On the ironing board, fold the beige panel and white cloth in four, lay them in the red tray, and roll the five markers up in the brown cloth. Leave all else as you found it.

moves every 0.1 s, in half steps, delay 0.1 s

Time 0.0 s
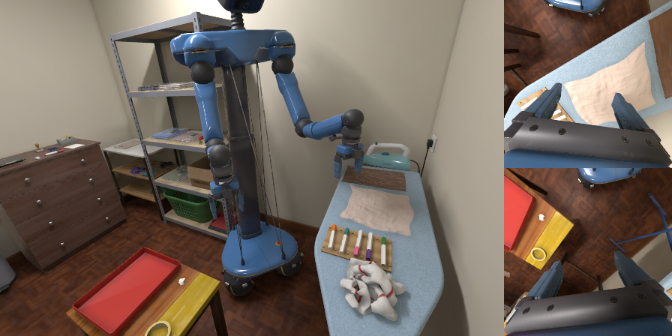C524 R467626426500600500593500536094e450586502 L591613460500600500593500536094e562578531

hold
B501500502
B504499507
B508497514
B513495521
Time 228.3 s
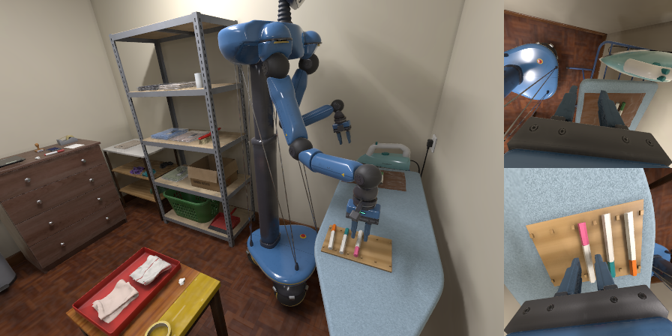C524 R580644400500600500414500550027e545584471 L636621580523596486582472450040e550588612

R500526500
R500516500
R500508500
hold
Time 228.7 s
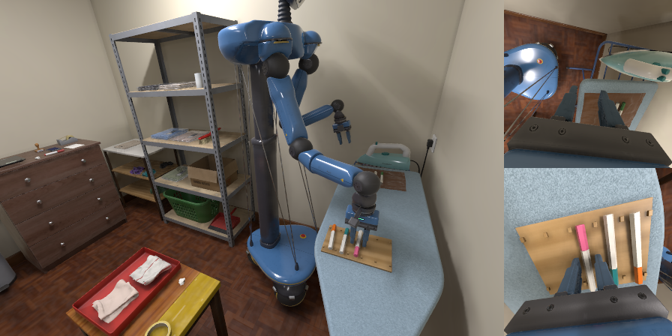C524 R580649400500600500414500550027e545584471 L636621580523596486582472450040e550588612

hold
R500498500502498501483
hold
R500500500500500500500
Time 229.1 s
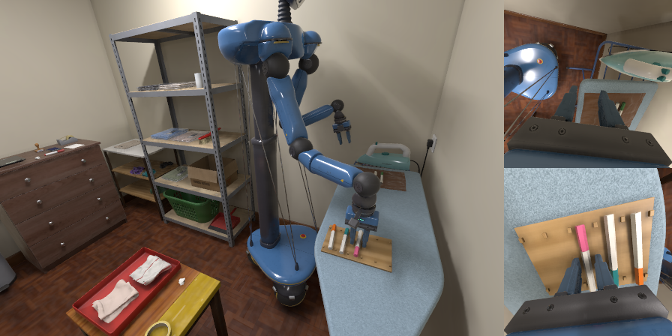C524 R580649400500600500413500550027e545584471 L636621580523596486582472450040e550588612

R500500500
hold
R500498500500500500495
hold
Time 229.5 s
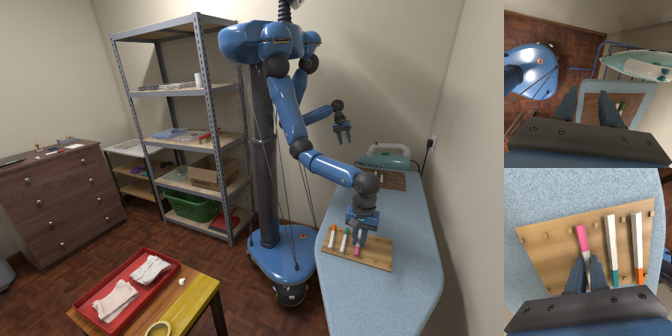C524 R580649400500600500413500550013e545584471 L636621580523596486582472450040e550588612

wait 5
R501478503
R503458508
R513452521
R525454539
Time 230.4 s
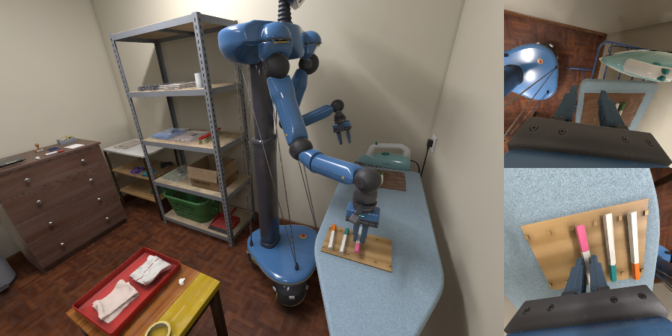C524 R581644400500600500413500550013e545584472 L636621580523596486582473450040e550588612

R538462558
R548472571
R551486574500500500500
R548494571
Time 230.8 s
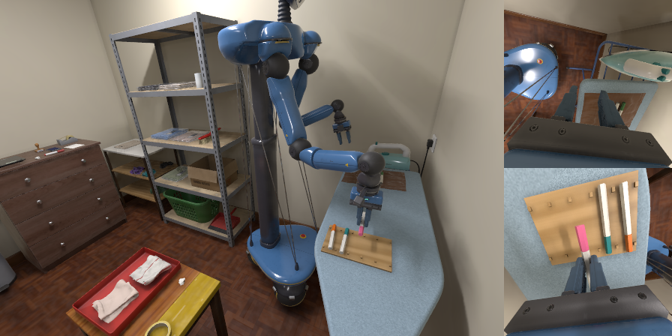C524 R590636414500600500413500550013e546588481 L636621580523596486582473450040e550588612

R545500567
R545500567
R545500567
R544500569
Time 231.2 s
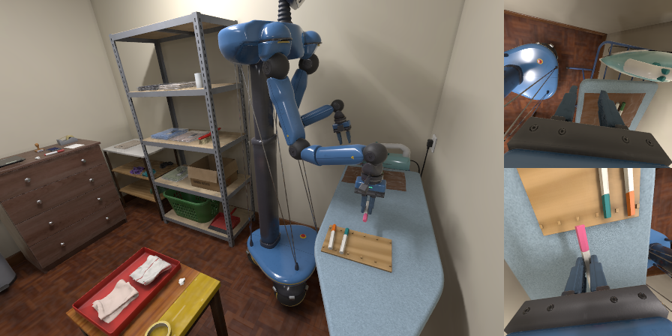C524 R599635427500600499413500550013e546589487 L636621580523596486582473450040e550588612

R546500570
R548500571
R548500571
R546500570
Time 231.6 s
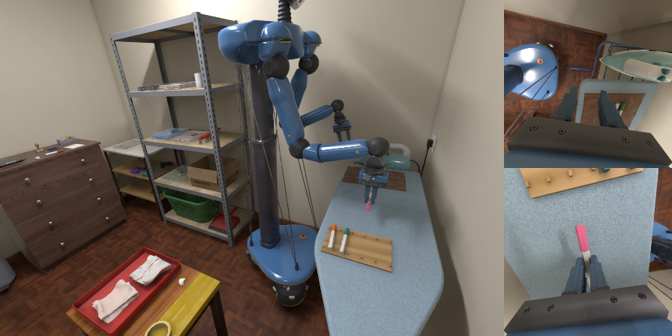C524 R609635443500600500413500550013e548590492 L636621580524596486582472450040e550588612

R546500570
R546500570
R548500571
R548500571
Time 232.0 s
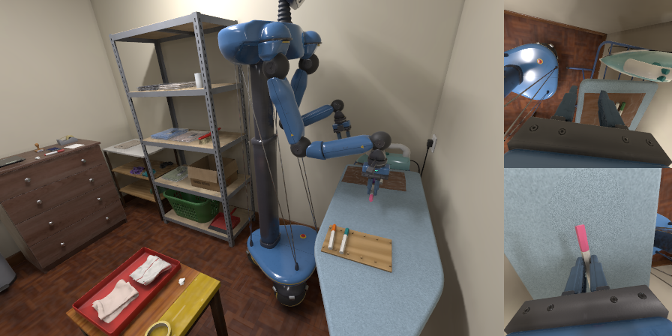C524 R621636460500600500413500550013e551590497 L636621580524596486582472450040e550588612

R546500570
R546500570
R546500570
R546498570
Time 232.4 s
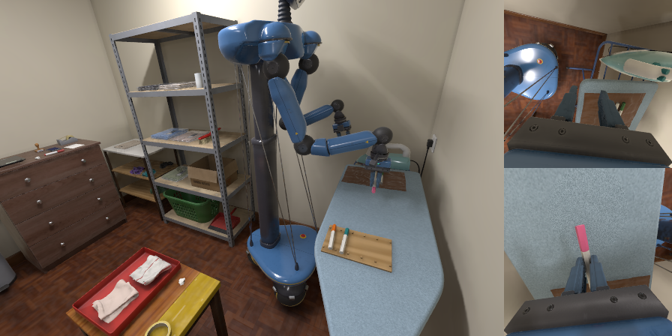C524 R630636474500600500413500550013e555589500 L636621580523596486582472450040e550588612

R546498570
R547500568
R545500567
R544500569
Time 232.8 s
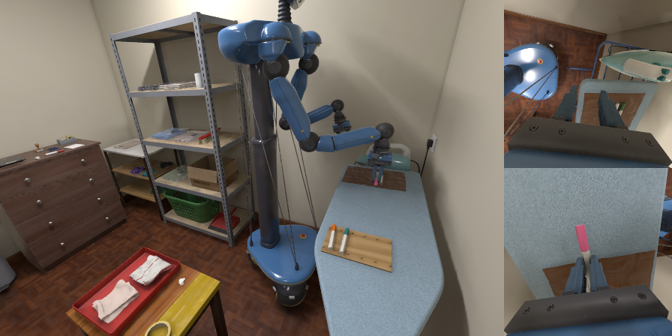C524 R640636490500600500413500550013e562587503 L636621580524596486582472450040e550588612

R544502569
R543508566
R541520566
R540528563
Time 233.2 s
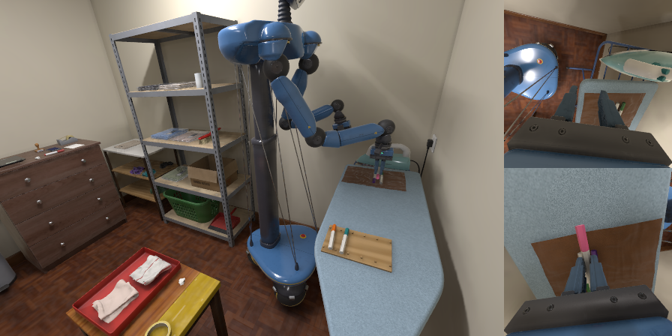C524 R651637507500600500413500550013e572582509 L636621580524596486582472450040e550588612

R531526548
R521518533
R510508517
R502500505500500500500
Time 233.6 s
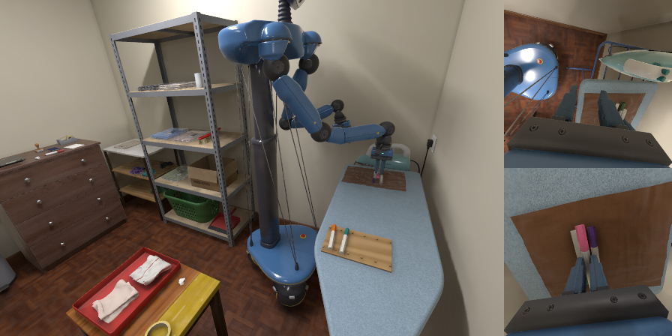C524 R657642516500600500413500550013e577579512 L636621580523596486582473450040e550588612

hold
hold
hold
hold
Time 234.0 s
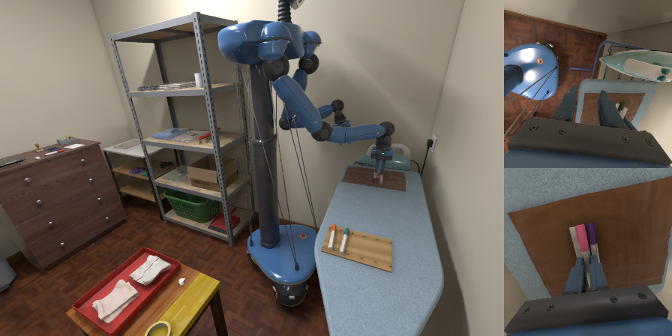C524 R657642516500600500413500550013e577579512 L636621580523596486582472450040e550588612

R500504500
R502510501
R502514501
R501516503
R501516503
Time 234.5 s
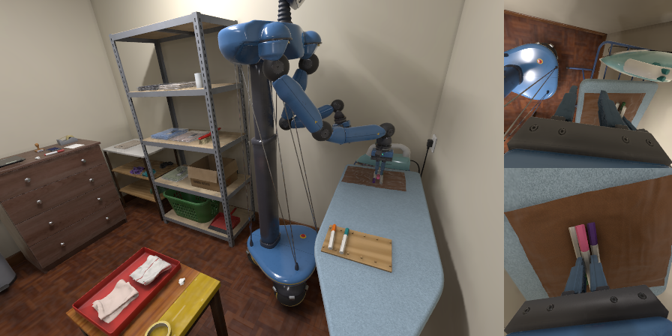C524 R657645516500600500413500550013e578578512 L636621580523596486582472450040e550588612

R502510501
R500504500501502498500
R500500500
hold
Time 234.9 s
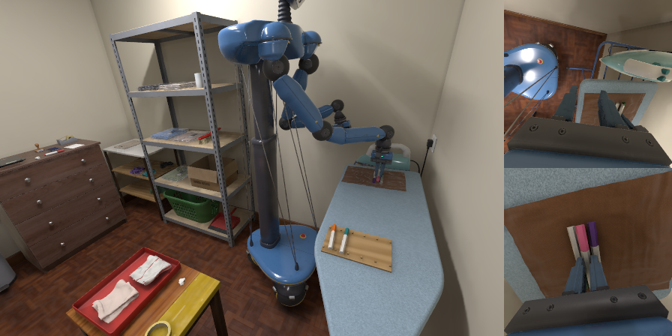C524 R657647517500600500414500551013e578578513 L636621580523596486582472450040e550588612

hold
R500500500500500500510
R500500500500500500506
hold
hold
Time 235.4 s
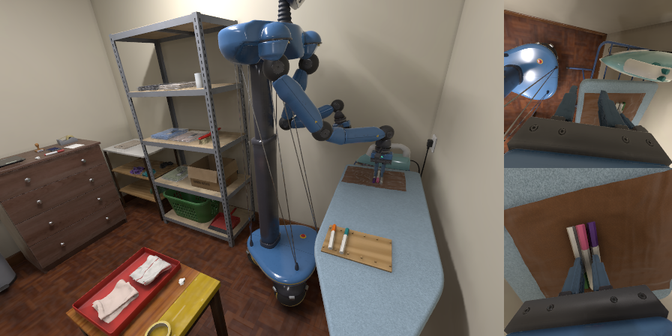C524 R657647517500600500414500551023e578578513 L636621580523596486582472450040e550588612

hold
hold
hold
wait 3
R500476500500500500497
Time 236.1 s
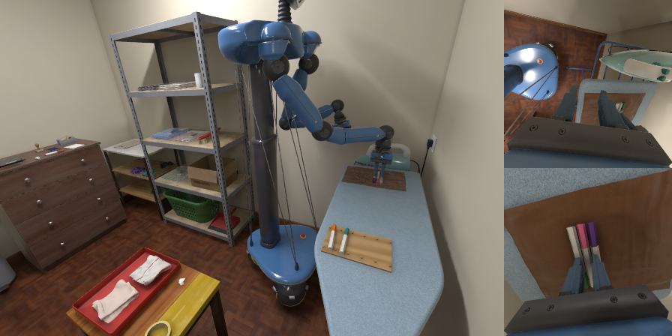C524 R657647517500600500414500551019e578578513 L636621580523596486582472450040e550588612

R499454497500500500503
R488454486
R476462470501498503506
R461470444
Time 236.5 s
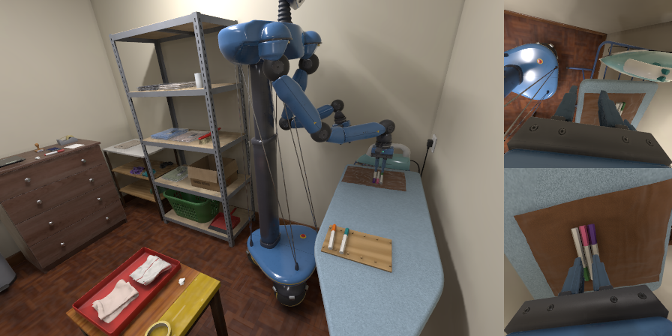C524 R656639515500600500414500551025e576579512 L636621580523596486582472450040e550588612

R448478423
R443490421
R445496426
R447498431
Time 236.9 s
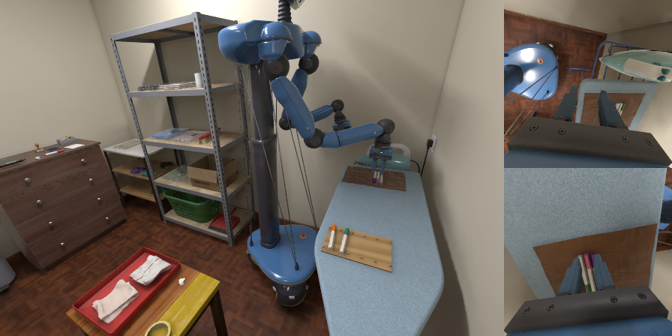C524 R645635499500600501413499550025e567585507 L636621580523596486582473450040e550588612

R448500434497500501503
R449500432
R447500431
R446500433
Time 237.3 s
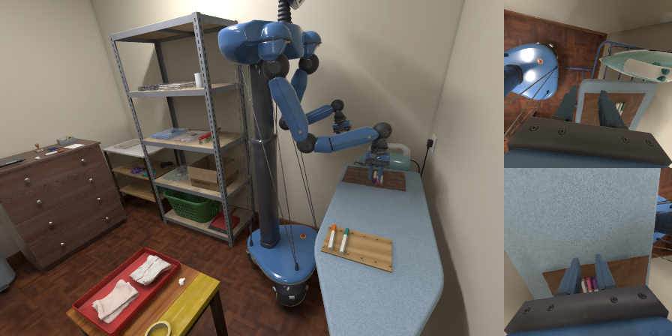C524 R633635484500600500413500550028e558589503 L636621580523596486582472450040e550588612

R446500433500500500500
R446500433
R445500435
R445500435
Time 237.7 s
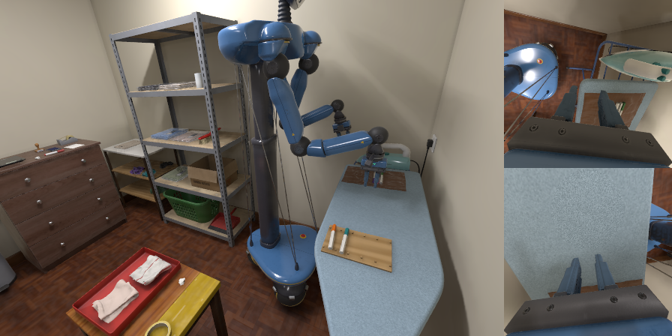C524 R621635469500600500413500550028e550591500 L636621580523596486582472450040e550588612

R446500433
R446498433
R445500435
R445500435
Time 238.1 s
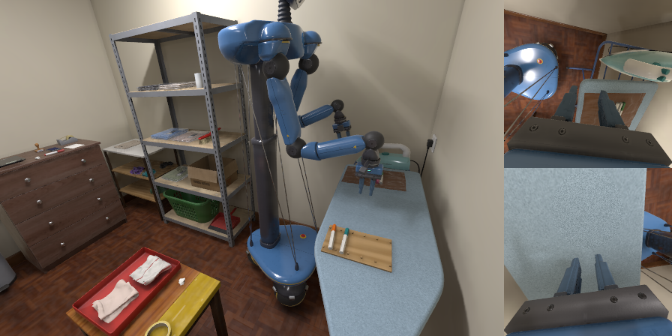C524 R609634454500600500413500550028e545592498 L636621580523596486582472450040e550588612

R446500433
R446498433499498502500
R446498433
R448500434
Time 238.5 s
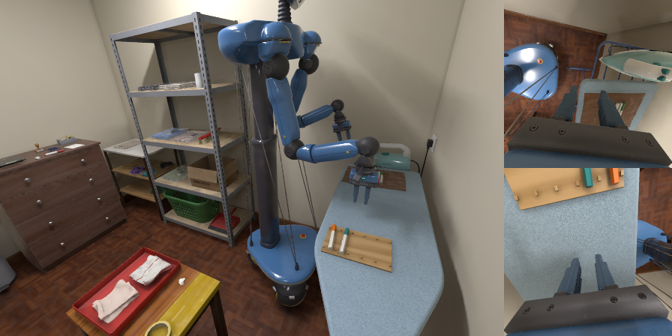C524 R597634439499600500413499549028e542592495 L636621580523596486582472450040e550588612

R448500434
R450500435
R450500435
R450502435
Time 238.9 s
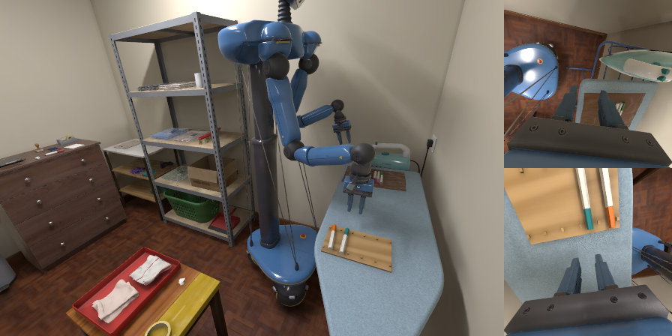C524 R586635425499600500413499549028e541591489 L636621580523596486582472450040e550588612

R451508436
R454520435
R455528437
R465524450
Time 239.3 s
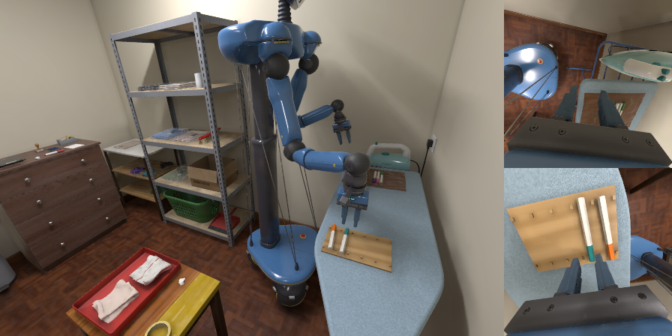C524 R574639409499600501413499549028e540589480 L636621580523596486582472450040e550588612

R476516466
R487508484
R497502497
hold
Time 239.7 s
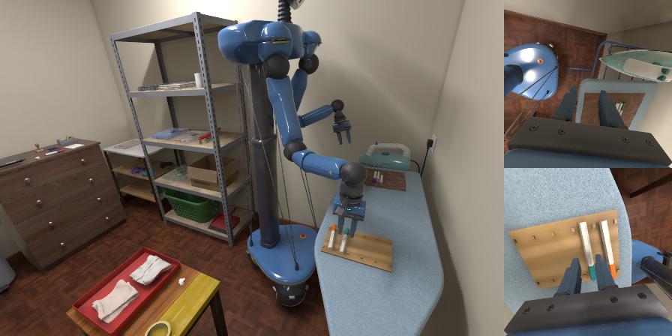C524 R571641404499600500413499549028e540588477 L636621580524596486582472450040e550588612

hold
R498508499
R496516498501500498500
R496526498
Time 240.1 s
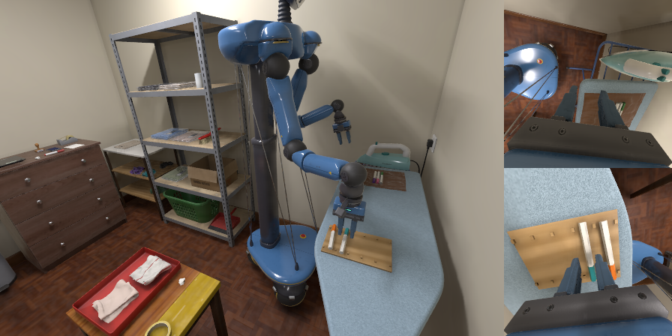C524 R571642404499600500413499549028e540588477 L636621580523596486582472450040e550588612

R498530499
R500526500498500499500
R500518500
hold
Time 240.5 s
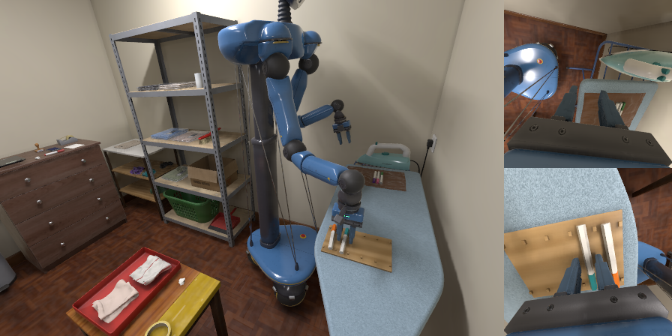C524 R570648404500600500413500549028e539588477 L636621580523596486582472450040e550588612

hold
R499500502500500500482
hold
hold
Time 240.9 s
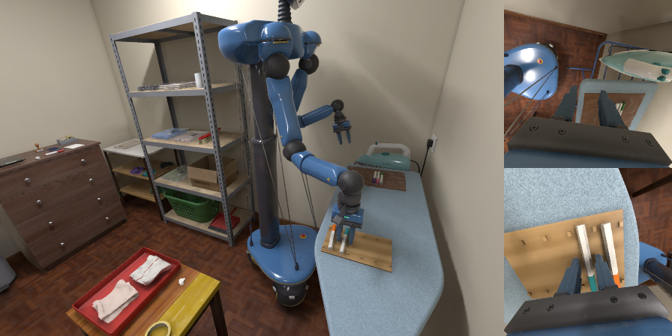C524 R570649404500600500413500549027e539588478 L636621580523596486582472450040e550588612

hold
R500498500500500500495
hold
hold
R500500500
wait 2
R501478503
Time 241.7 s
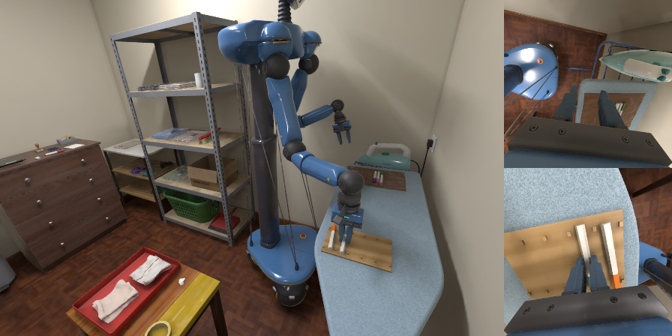C524 R570649404500600500413500549013e539588478 L636621580523596486582472450040e550588612

R506456507
R515450520500502500500
R528454536
R546462555502502501500
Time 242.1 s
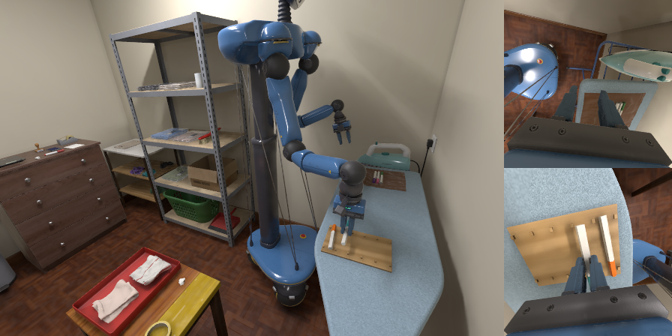C524 R574639408500600499413501550013e539589480 L636621580524596486582472450040e550588612

R557472566
R558486568
R555494565
R553500564
